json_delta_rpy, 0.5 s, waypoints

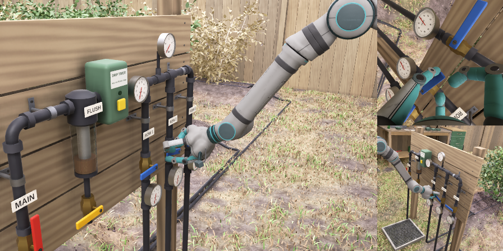R 38 -780 737, 5 -84 -54, 3 -54 84, 25, tips 0 -10 183, 25 15 132, -25 14 132. Camera 1044 -213 1242, -85 -42 -32, -45 89 3

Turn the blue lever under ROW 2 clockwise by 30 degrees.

{"arm": {"position": {"x": -2.4, "y": -0.6, "z": 10.7}, "rotation": {"roll": -0.3, "pitch": 0.0, "yaw": 0.0}, "grip": 0.16, "thumb": {"thumb_x": 0.0, "thumb_y": 25.7, "thumb_z": -15.7}, "index": {"index_x": -0.4, "index_y": -0.3, "index_z": -0.6}, "middle": {"middle_x": -0.1, "middle_y": 0.1, "middle_z": -0.1}}}
